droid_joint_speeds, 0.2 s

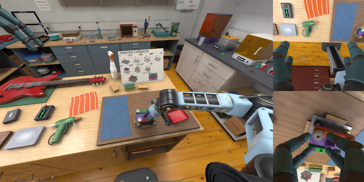R joints 72 60 -87 134 -119 77 146, 400 -156 954, 28 10 -96, -33 94 0, 29, tips 19 -22 131, 19 23 131, -19 22 131, -19 -23 131. L joints 153 29 -139 59 -42 111 -76, 476 303 1351, 0 0 -100, 0 -100 0, 112, tips 19 66 131, 19 -66 131, -19 -66 131, -19 66 131. Torso joints 745. Base. Head -10 45. Camera 133 -14 1447, 69 -12 -71, -17 -98 0

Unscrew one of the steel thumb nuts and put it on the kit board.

[-0.01, -0.01, 0.01, 0.00, -0.03, 0.04, 0.15, 0.86, 0.000, 0.020, 0.000, 0.000, -0.054, 0.001, 0.000, -0.026, 0.000, 0.000, 0.026, 0.000, 0.00, 0.00, 0.00, 0.00, 0.00, 0.00, 0.00, 0.00, 0.000, 0.000, 0.000, 0.000, 0.000, 0.000, 0.000, 0.000, 0.000, 0.000, 0.000, 0.000, 0.000, 0.000, 0.000, 0.00, 0.00, 0.00]
